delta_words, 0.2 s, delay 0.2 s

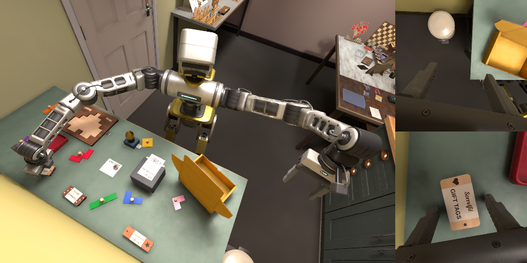R -603 854 339, -31 95 4, 11 0 99, 72. L 377 502 182, -12 98 -16, -80 0 60, 74. Base. Camera 875, 10 81 58, 99 -12 0

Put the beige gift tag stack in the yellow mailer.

R up 5 away 1 close 33 L right 0 B500500500
